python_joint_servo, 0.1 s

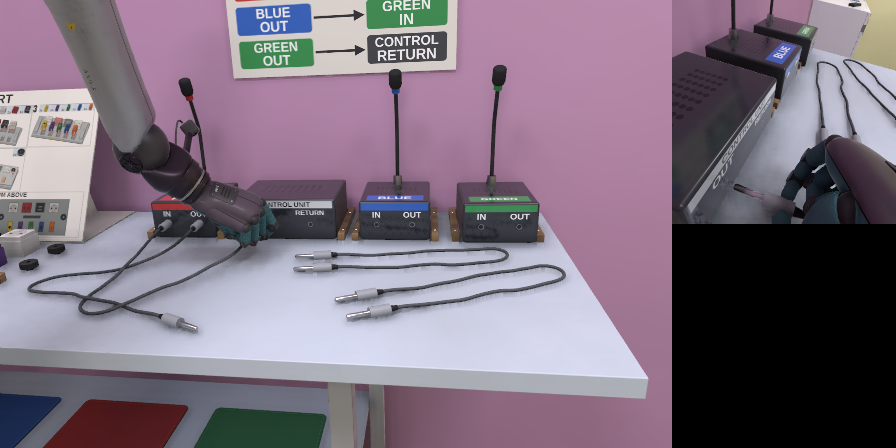R joints 10 71 11 84 75 -40 -2, 664 -115 19, 43 6 -90, 14 -99 0, 2, tips 18 34 106, 18 57 108, 7 45 63, -10 43 56, -22 42 50. Torso joints 761. Base. Camera -102 -515 328, 90 30 -32, 30 -95 -5
arm.servo_j([0.172, 1.240, 0.191, 1.458, 1.300, -0.696, -0.038])
arm.gripper.move(0.002)
arm.move_thumb(0.018, 0.034, 0.106)
arm.move_index(0.018, 0.057, 0.108)
arm.move_middle(0.007, 0.045, 0.063)
arm.move_ring(-0.010, 0.043, 0.056)
arm.move_little(-0.022, 0.042, 0.050)
torso.move(0.761)
base.move(0.000, 0.000, 0.000)

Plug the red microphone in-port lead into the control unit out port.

arm.servo_j([0.171, 1.250, 0.195, 1.429, 1.322, -0.696, -0.069])
arm.gripper.move(0.000)
arm.move_thumb(0.019, 0.041, 0.103)
arm.move_index(0.020, 0.050, 0.104)
